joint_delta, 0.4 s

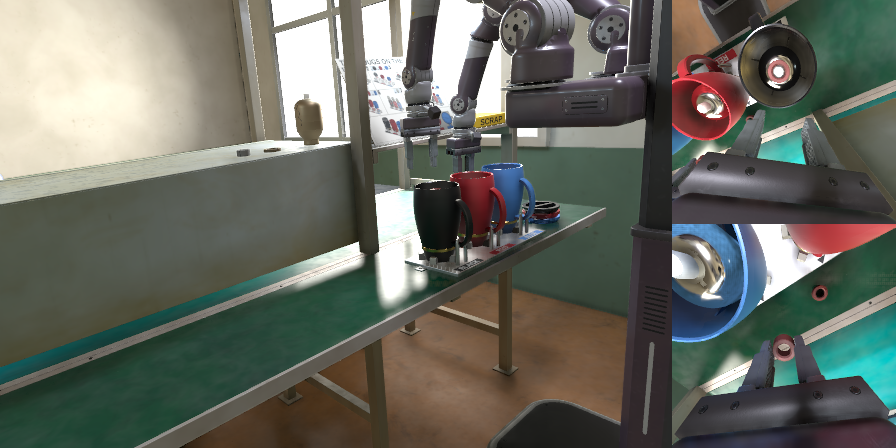R joints -7 46 36 78 -3 18 30, 468 -141 924, 4 -1 -100, 33 94 0, 30. L joints -11 45 2 118 -1 16 -24, 409 124 1010, -1 1 -100, 59 81 0, 52. Torso joints 868. Base. Camera -418 1100 1197, 75 -61 -25, -64 -76 -9

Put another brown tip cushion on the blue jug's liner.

R508372503602517541475499 L500500500499499500501500 B500500500
